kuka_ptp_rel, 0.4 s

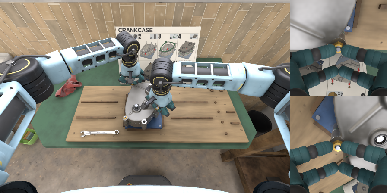R joints 80 28 -94 107 -105 87 -143, 417 -63 104, 5 -6 -100, 74 67 0, 9, tips 19 -14 109, 19 10 109, -19 7 109, -19 -8 109. L joints 81 17 -90 70 -101 81 146, 559 61 107, 9 -1 -100, -3 100 -1, 5, tips 19 10 109, 19 -10 109, -19 -7 110, -19 7 109. Torso joints 787. Base. Head 0 55. Camera 125 1 606, 57 0 -82, 0 -100 0

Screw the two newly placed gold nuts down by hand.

R: PTP_REL {A1 -3.15, A2 0.20, A3 3.35, A4 0.27, A5 1.39, A6 3.93, A7 45.15}
R: GRIP(0.0)
R: SET_thumb({thumb_x 0.0, thumb_y 4.3, thumb_z -2.2})
R: SET_index({index_x 0.0, index_y -5.8, index_z -4.6})
R: SET_middle({middle_x 0.0, middle_y -3.7, middle_z -4.7})
R: SET_ring({ring_x 0.0, ring_y 3.7, ring_z -4.8})
L: PTP_REL {A1 0.05, A2 0.07, A3 -0.02, A4 0.41, A5 3.27, A6 -1.76, A7 -45.57}
L: GRIP(0.0)
L: SET_thumb({thumb_x 0.0, thumb_y -4.8, thumb_z -1.6})
L: SET_index({index_x 0.0, index_y 5.3, index_z -3.5})
L: SET_middle({middle_x 0.0, middle_y -0.1, middle_z -2.7})
L: SET_ring({ring_x 0.0, ring_y 0.1, ring_z -2.8})
